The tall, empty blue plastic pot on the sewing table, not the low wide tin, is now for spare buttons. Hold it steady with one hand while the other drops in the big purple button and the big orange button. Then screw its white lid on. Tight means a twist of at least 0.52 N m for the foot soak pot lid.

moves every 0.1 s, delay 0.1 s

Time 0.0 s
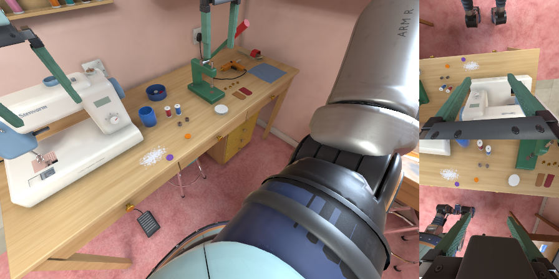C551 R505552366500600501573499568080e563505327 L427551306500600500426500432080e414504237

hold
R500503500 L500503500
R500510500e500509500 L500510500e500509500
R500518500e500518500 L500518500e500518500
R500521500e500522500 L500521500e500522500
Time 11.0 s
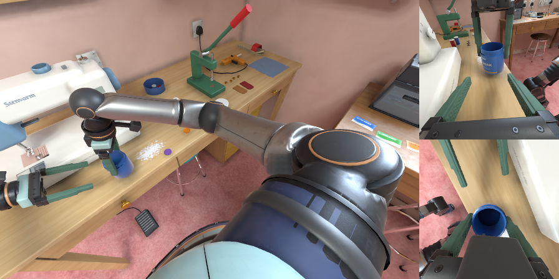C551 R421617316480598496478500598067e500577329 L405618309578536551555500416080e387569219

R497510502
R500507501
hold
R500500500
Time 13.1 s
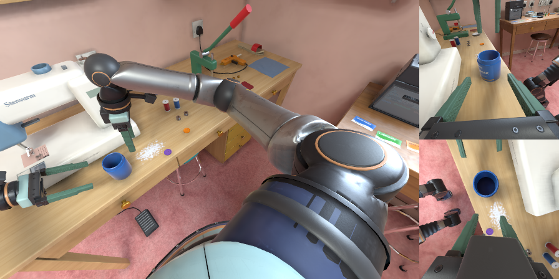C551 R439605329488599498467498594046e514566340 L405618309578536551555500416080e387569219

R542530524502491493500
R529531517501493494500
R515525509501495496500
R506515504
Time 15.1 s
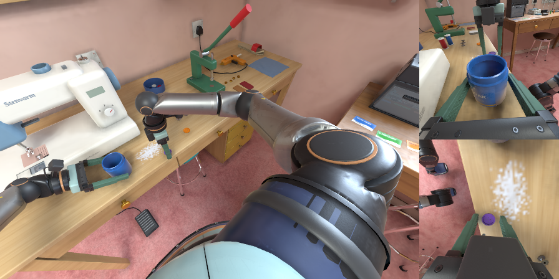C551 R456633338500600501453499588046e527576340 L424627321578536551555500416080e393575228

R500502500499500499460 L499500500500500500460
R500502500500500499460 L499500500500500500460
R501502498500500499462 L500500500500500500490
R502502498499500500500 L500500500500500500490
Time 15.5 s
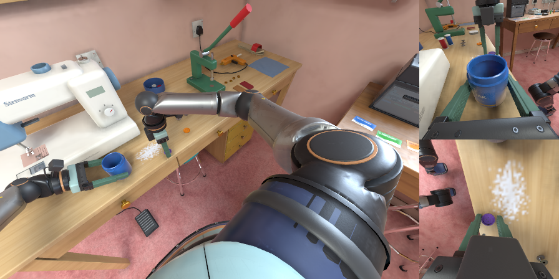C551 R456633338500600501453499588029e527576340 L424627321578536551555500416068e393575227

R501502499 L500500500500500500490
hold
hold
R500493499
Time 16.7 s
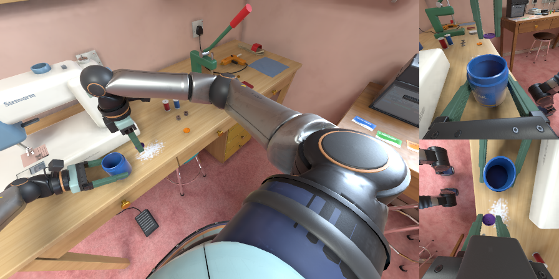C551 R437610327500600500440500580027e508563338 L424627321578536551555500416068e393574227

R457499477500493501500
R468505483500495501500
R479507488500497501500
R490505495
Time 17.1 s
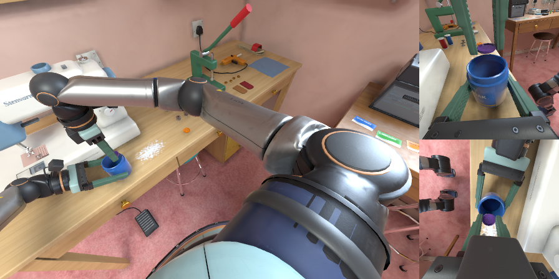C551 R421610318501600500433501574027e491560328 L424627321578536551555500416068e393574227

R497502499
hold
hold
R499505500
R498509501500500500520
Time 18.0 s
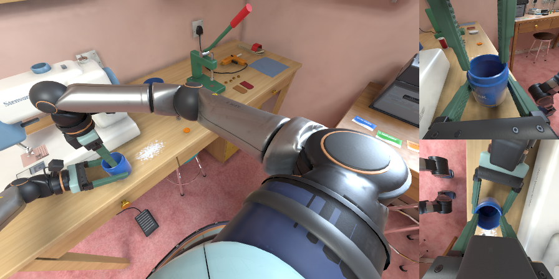C551 R418613318500600500432500573047e489561326 L424627321578536551555500416068e393574227

R506494505
R513489512
R526489525
R538492535e537499527
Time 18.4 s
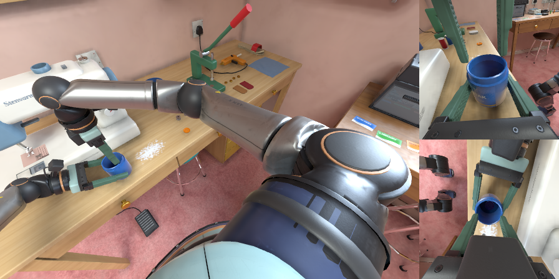C551 R421611320500600500432500574047e491561328 L424627321578536551555500416068e393574227

R544496540e545498528
R546499542
R547502543
R546504542499499499500
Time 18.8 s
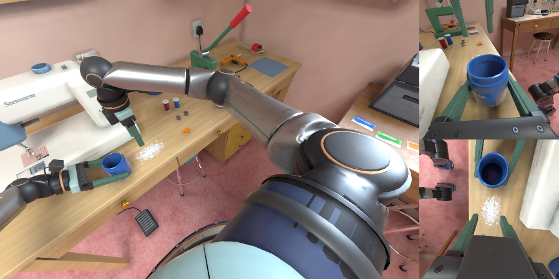C551 R439609337499600500432499574047e510561340 L424627321578536551555500416068e393575227

R545506542
R545509542500500500500
R544514540
R540518536
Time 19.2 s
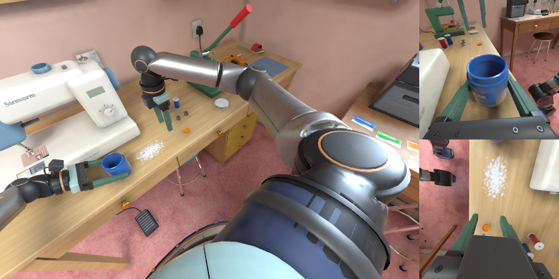C551 R460612355500600500432500573047e529562344 L424627321578536551555500416068e393575227

R530519528
R519517517
R509511508
hold
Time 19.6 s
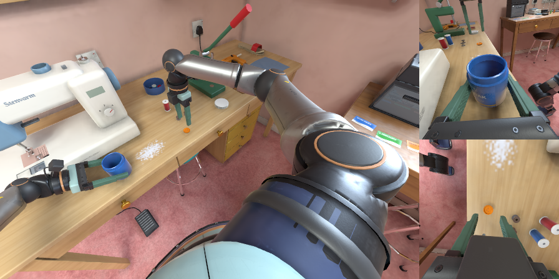C551 R473619367500600500432500573047e541564345 L424627321578536551555500416068e393575227

hold
hold
hold
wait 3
R498509497e499500500
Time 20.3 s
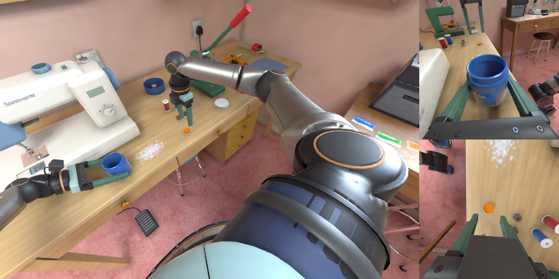C551 R474620368500600500432500573047e541564344 L424627321578536551555500416068e393575227

R496518495
R497523496
R499524498
R499520499
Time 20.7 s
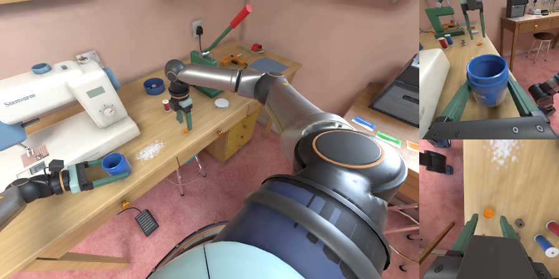C551 R473627367500600500432500573047e540566344 L424627321578536551555500416068e393575227

R499515499
R500507500
hold
hold
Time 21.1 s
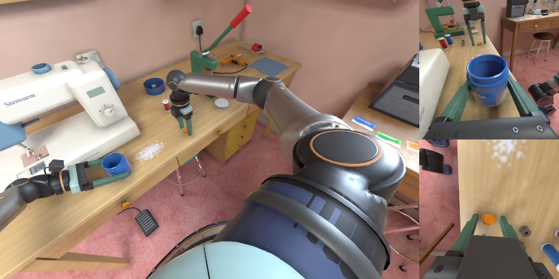C551 R473633366500600500432500573047e540569343 L424627321578536551555500416068e393575227

R500500500500500500460
R500500500500500500460
R500500500500500500460
R500500500500500500464
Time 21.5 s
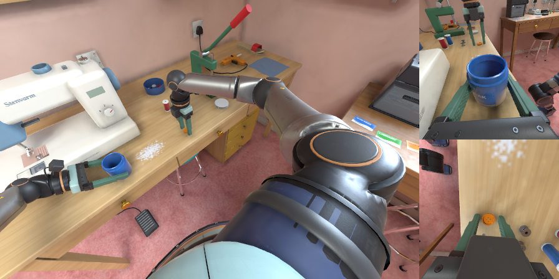C551 R473633366500600500432500573036e540569343 L424627321578536551555500416068e393575227

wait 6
R501501500
hold
hold
hold
R497488498
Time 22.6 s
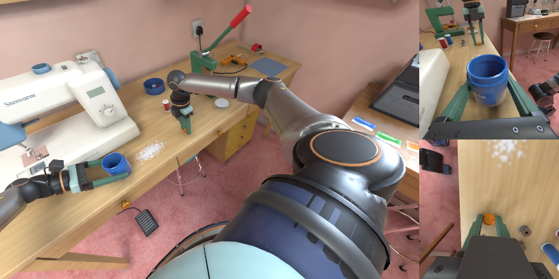C551 R473633366500600500432500573027e540569343 L424627321578536551555500416068e393575227

R492475494
R481464484
R470461473
R462466466
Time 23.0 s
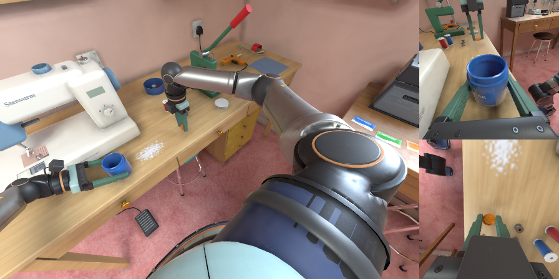C551 R469624363500600500432500573027e537566344 L424627321578536551555500416068e393575227

R457473461e460490497
R455481459e455492493
R453486457e453493489
R453491457
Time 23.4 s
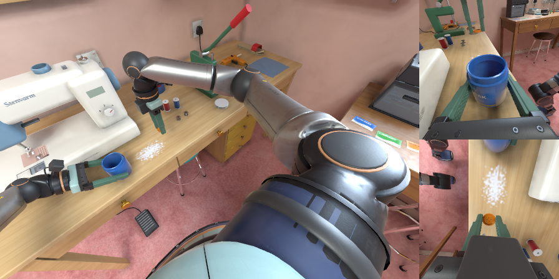C551 R450612347500600500432500573027e521562343 L424627321578536551555500416068e393575227

R452494457
R453499458500500500500
R456503460
R465506468
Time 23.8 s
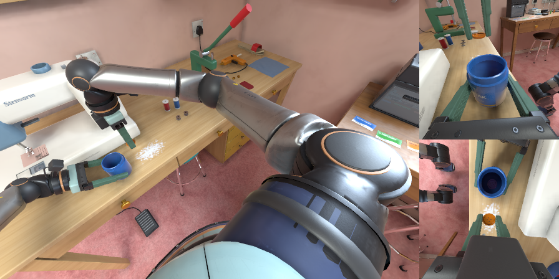C551 R430609328501600500432501573027e499560334 L424627321578536551555500416068e393574227

R476506478
R488504489
R496502497
hold
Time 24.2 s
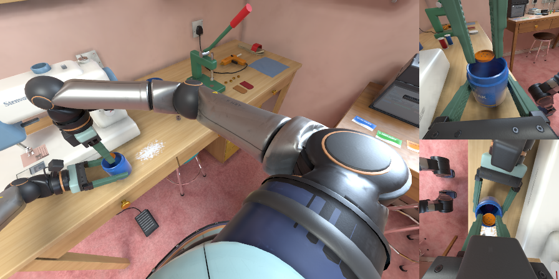C551 R418611318500600500432500573027e488560326 L424627321578536551555500416068e393574227

hold
R501504500
R501507499500500500520
R501506499
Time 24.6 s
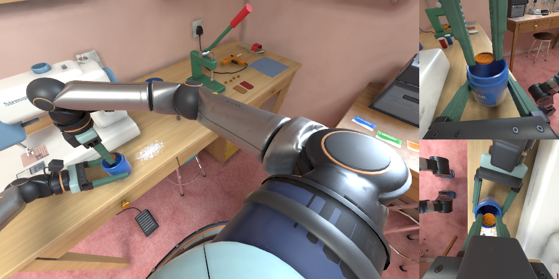C551 R418612318500600500432500573027e488560326 L424627321578536551555500416068e393575227

hold
hold
hold
hold
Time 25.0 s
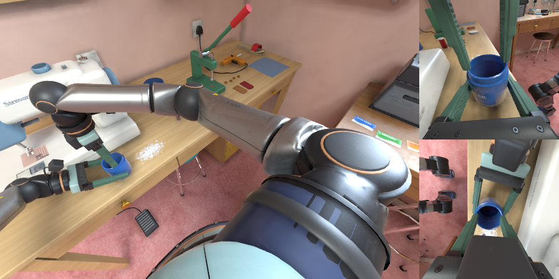C551 R418613318500600500432500573047e489561326 L424627321578536551555500416068e393575227

R501499501
R507495508
R515490516500500500533
R527490528
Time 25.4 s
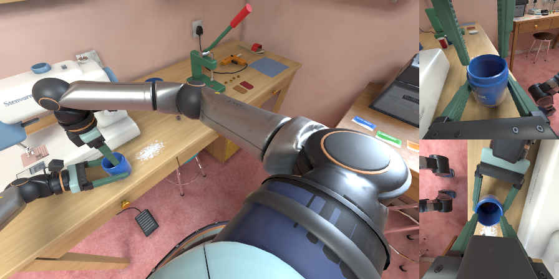C551 R421612320500600500432500573047e490561327 L424627321578536551555500416068e393575227

R538493538e538498527
R544496544e544499527
R545498545e545499523
R544499544e543500518
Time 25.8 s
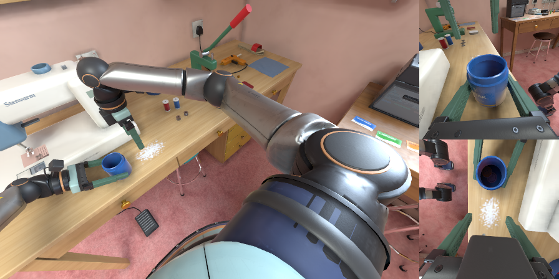C551 R437609337500600500432500573079e505561337 L424627321578536551555500416068e393575227

R544499544e542499514
R545500544e543498511
R545501545499500500500e540498508
R544501545e537498505
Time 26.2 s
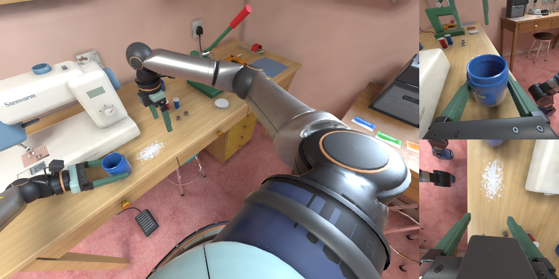C551 R457609356500600500432500573080e524560344 L424627321578536551555500416068e393575227

R545501545e535496503
R545502544e529496502
R545503545e526496500
R545505545
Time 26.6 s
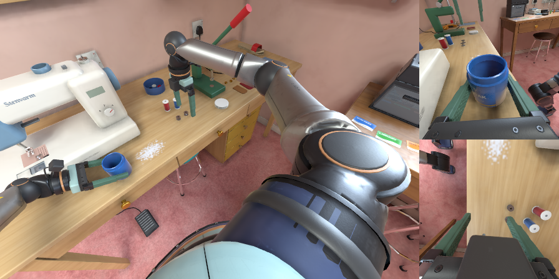C551 R477610376500600499432501573080e539559345 L424627321578536551555500416068e393575227

R544506544
R544507543
R544508544500500501500
R542511543
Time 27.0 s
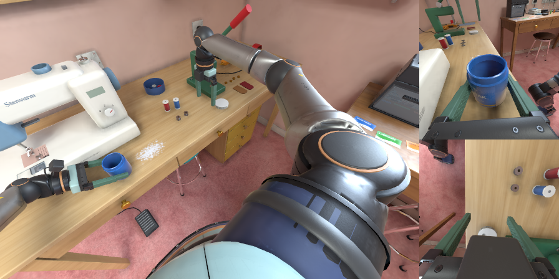C551 R497613395500600499432501573080e547558345 L424627321578536551555500416068e393575227

R539514540
R530515531
R519513521
R509507510
